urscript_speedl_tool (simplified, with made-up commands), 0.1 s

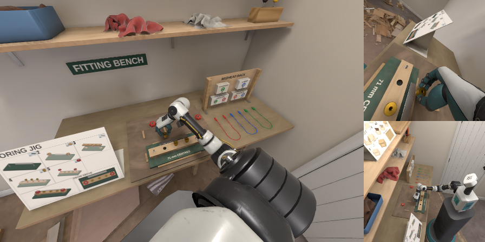R -104 581 447, 0 100 1, -99 0 -13, 17, tips 16 29 124, 24 61 126, 6 61 125, -10 41 57, -21 40 52. Base. Head -42 46. Camera 699, 0 72 69, 100 0 0

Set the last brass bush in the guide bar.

speedl(in_tool([0.146, 0.030, 0.032, 0.00, 0.00, -0.55]), a=5)
rq_move(249)
set_thumb([0.000, 0.000, 0.000])
set_index([0.000, 0.000, 0.000])
set_middle([0.000, 0.000, 0.000])
set_ring([0.000, 0.000, 0.000])
set_little([-0.004, 0.009, -0.007])
set_base([0.000, 0.000, 0.00])
set_head([0.00, 0.00])
